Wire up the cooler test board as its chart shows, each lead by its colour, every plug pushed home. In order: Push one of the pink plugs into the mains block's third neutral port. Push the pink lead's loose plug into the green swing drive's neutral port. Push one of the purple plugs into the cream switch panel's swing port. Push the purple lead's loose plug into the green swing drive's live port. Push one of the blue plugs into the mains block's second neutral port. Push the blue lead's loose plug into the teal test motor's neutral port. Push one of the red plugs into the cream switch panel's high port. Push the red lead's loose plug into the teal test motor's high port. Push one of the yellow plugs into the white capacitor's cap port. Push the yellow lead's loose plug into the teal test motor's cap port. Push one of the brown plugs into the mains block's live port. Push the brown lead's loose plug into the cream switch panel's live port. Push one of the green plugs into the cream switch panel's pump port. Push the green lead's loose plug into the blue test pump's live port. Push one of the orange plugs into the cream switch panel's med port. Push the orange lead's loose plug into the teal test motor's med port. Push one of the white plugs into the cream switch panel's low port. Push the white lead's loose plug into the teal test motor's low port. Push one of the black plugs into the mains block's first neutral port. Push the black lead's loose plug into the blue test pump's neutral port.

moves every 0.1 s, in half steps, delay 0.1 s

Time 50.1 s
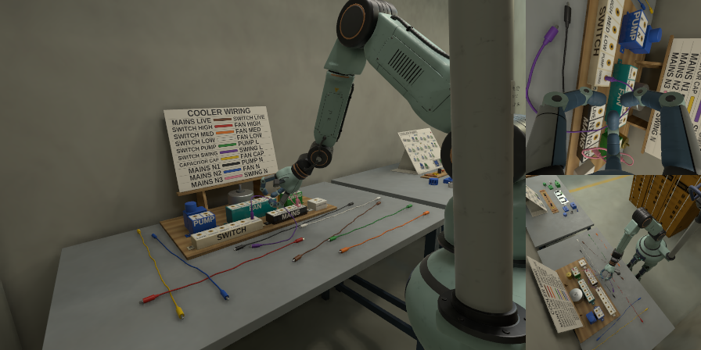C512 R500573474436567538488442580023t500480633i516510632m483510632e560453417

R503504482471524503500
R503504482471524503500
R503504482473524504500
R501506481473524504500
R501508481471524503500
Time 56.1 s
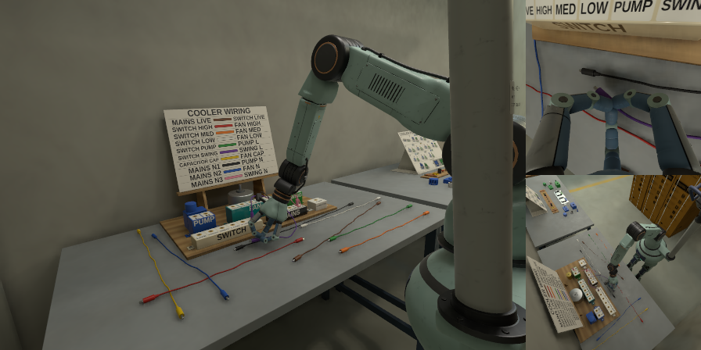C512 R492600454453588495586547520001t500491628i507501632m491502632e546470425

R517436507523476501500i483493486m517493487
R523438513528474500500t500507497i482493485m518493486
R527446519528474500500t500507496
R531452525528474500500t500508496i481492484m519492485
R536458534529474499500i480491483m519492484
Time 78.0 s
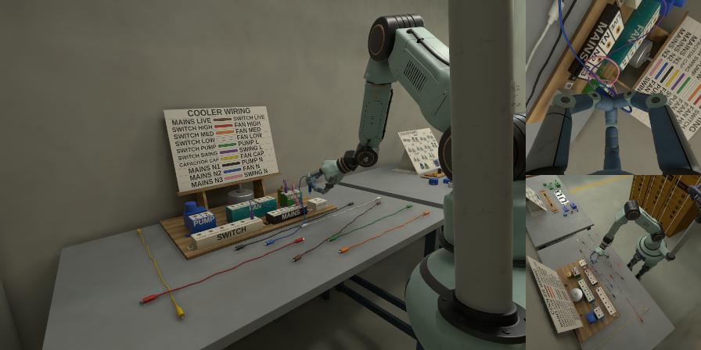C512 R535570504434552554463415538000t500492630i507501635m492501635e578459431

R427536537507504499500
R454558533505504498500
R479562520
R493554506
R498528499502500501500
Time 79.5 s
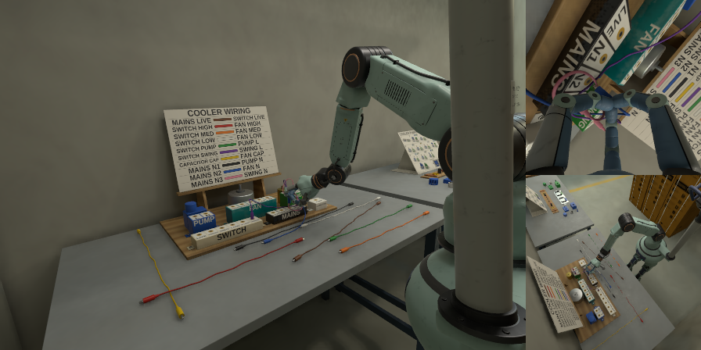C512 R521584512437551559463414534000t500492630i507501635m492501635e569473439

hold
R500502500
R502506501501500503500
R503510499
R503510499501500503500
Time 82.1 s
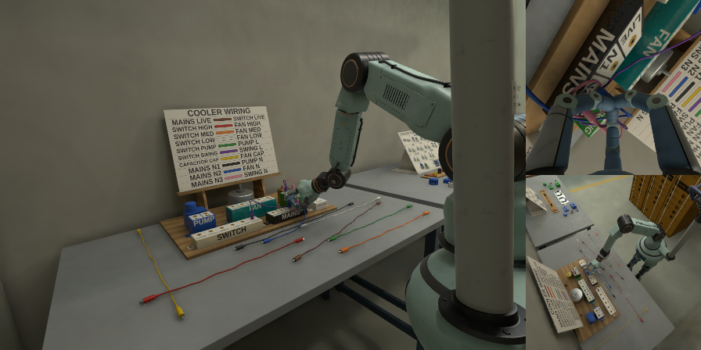C512 R522589511437553557461415536000t500493631i507503635m492503635e569477441

hold
R500500500
R500494500i477488479m523489479
R500490500
R500486500
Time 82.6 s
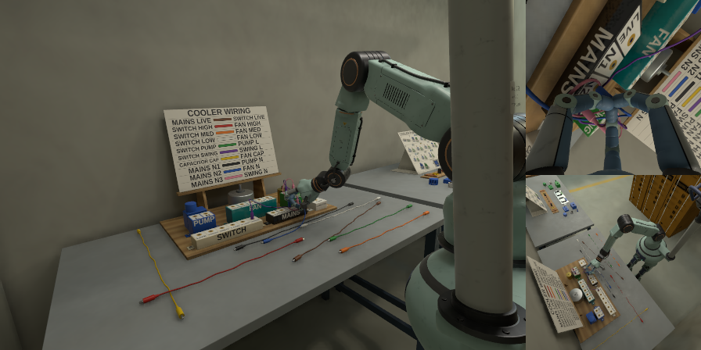C512 R522588512438553557461415536000t500492631i507501635m492501635e569476441

R500482500t500511492
R501486498
R500486500
R500488500
hold
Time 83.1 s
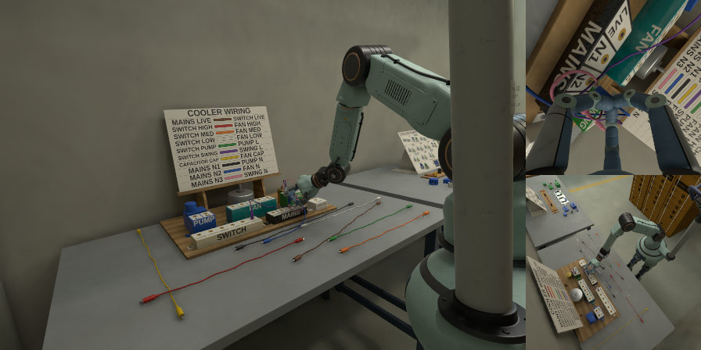C512 R522584512437553557461415536000t500492631i507501635m492501635e569473439

R500498500
hold
hold
hold
hold
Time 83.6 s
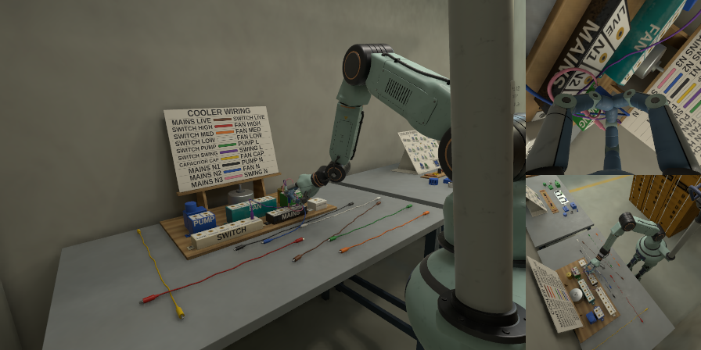C512 R522584512437553557461415536000t500492631i507501635m492501635e570472439

R514502486503500503500
R527504476504500506500
R519510484
R507514494
R499514497
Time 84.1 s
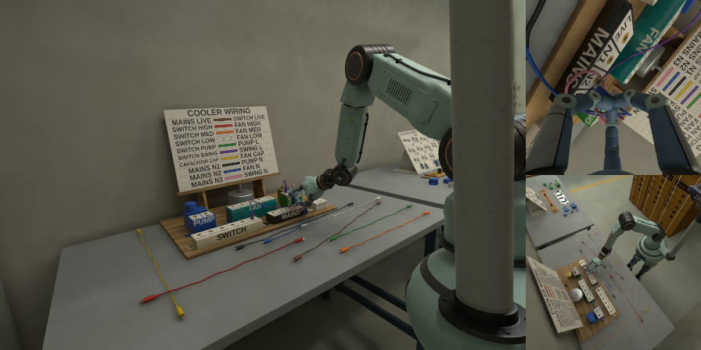C512 R525585508436550558463414535000t500492631i507501635m492501635e571473440

R495512496
R486508492
R477502488
R472500489
R470500494
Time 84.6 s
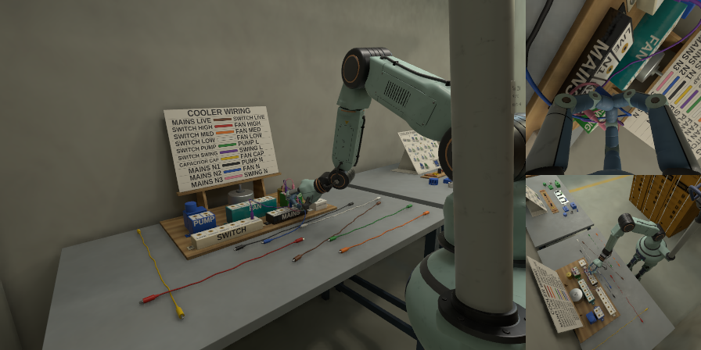C512 R522587506436550558463414535000t500492631i507501635m492501635e569474440

R474500505
R479500515
R488500525
R497500529
R505500526
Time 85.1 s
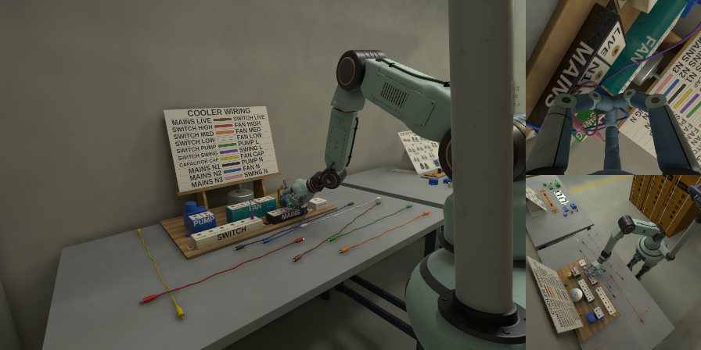C512 R516587511436550558463414535000t500492631i507501635m492501635e566476440

R510500517
R517498507
R521498496
R521498491
R516498492
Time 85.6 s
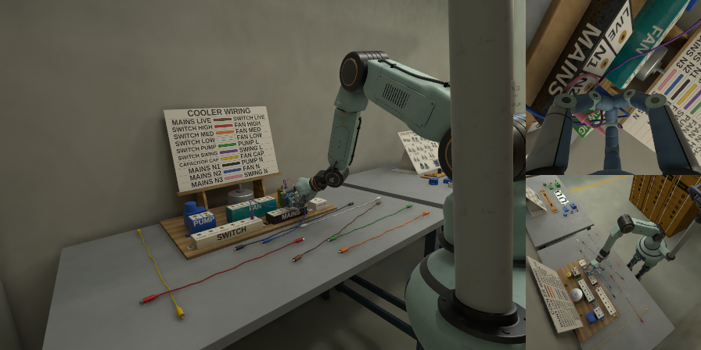C512 R520587512436551558463414535000t500492631i507501635m492501635e568476440

R509498495
hold
hold
hold
hold
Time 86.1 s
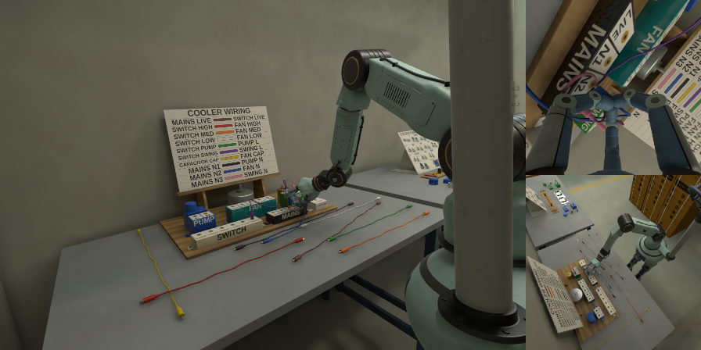C512 R522586511436550558463414535000t500492631i507501635m492501635e569475440

hold
R499502493
R496504488498500499500
R492504493
R486504497
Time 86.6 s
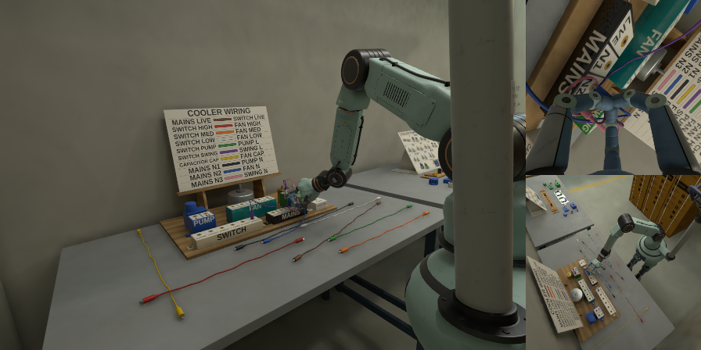C512 R521587510436551558463414535000t500492631i507501635m492501635e569475440

R477502497
R471502497
R468502498m523490479
R471502497
R480502496
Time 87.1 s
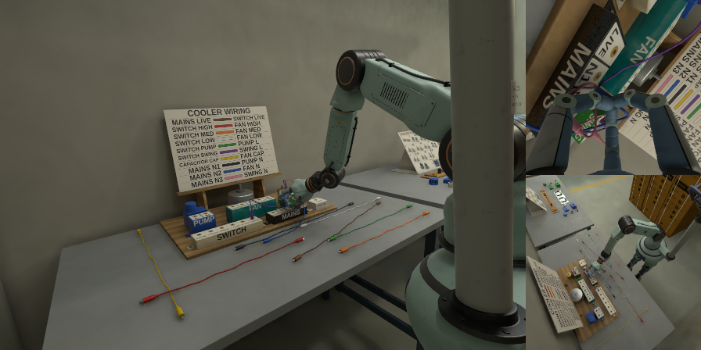C512 R515587509436551558463414535000t500492631i507501635m492501635e565475439

R486502497
hold
R501500498
R517500496
R532498496
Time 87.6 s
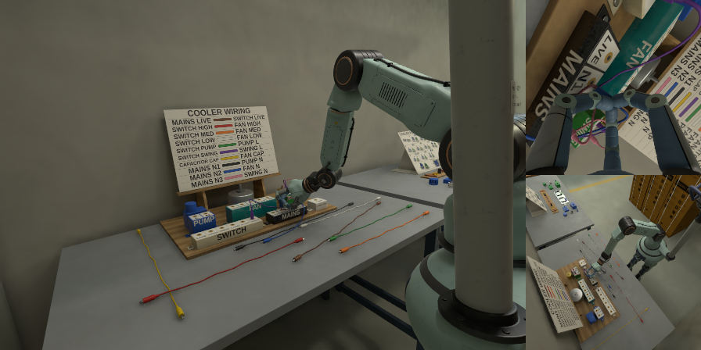C512 R513587508436551558463414535000t500492631i507501635m492501635e564475438

R538498498
R536498502
R530498506
R521498513
R508500516
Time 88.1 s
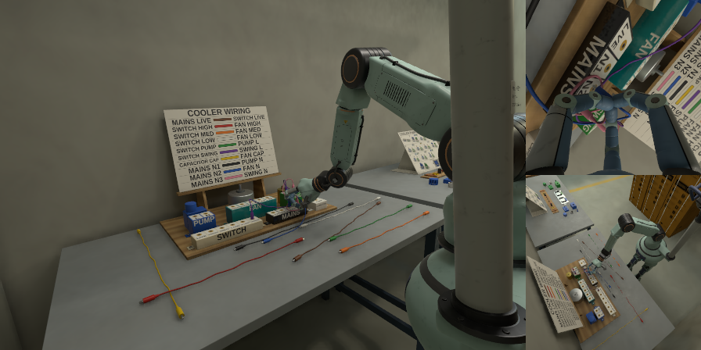C512 R522586509436551558463414535000t500492631i507501635m492501635e570474440

R498500516
R494500510
hold
R500500500
hold
hold
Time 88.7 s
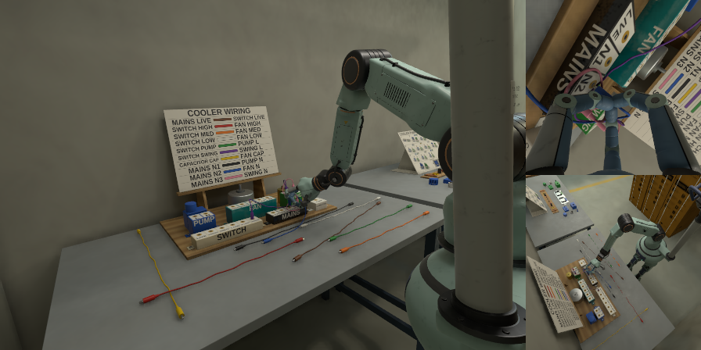C512 R522586511436551558463414535000t500492631i507501635m492501635e570475440

R500500500498500504500
R500500500498500506500
R502504501498500504500
R502506501
R500510500
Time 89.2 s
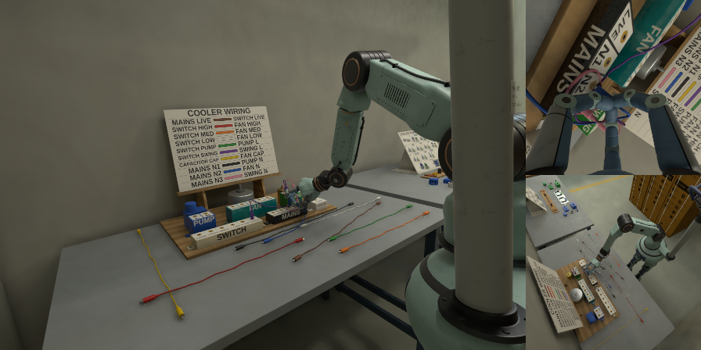C512 R522587511435550557466413536000t500492631i507501635m492501635e570476441

R501512498498500499500
R501516498496500498500
R500518500495500496500
R500522500
R500522500497500497500
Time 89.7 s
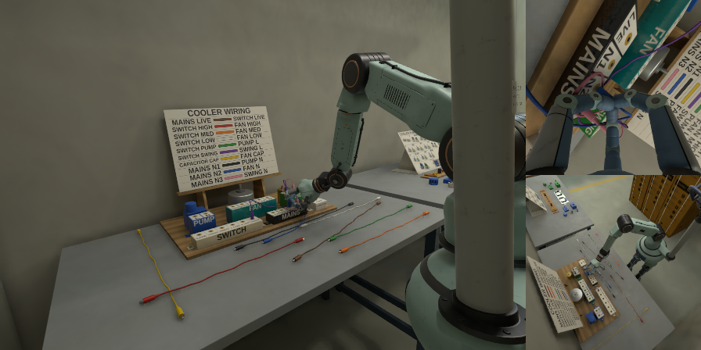C512 R522589512435551556465414537000t500493631i507503636m492503636e570477442

R501524498
R501518498
R500518500
Ri476487478
R500512500
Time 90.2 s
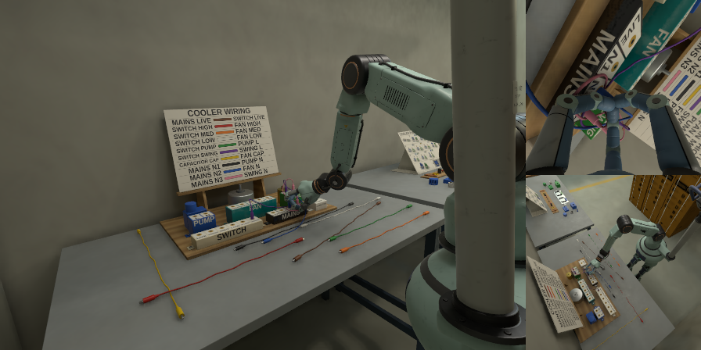C512 R522590511436552556464415537000t500494631i508504636m492504636e569478442

R500508500
R500504500
R500500500
Rt500510492
Rm524488478
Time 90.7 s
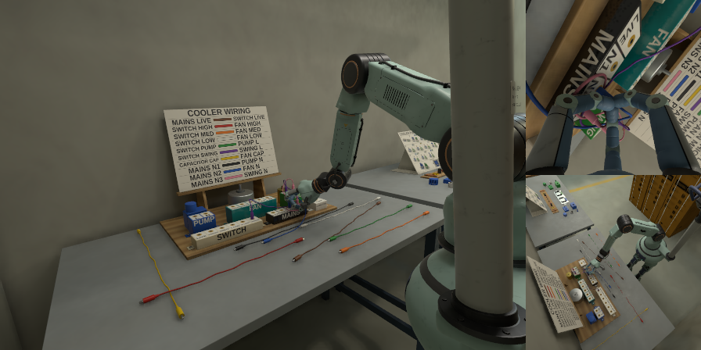C512 R522590511436553556464415538000t500493631i507502636m492503636e570477442

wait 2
Rt500508493i479490481m521490481
R500500500t500500497i490496489m510496489
Rt500491500i504504495m496504495
Rt500489501i509508497m491507497
R503500499t500489503i509509499m490508499
Rt500492503i507505501m491506501
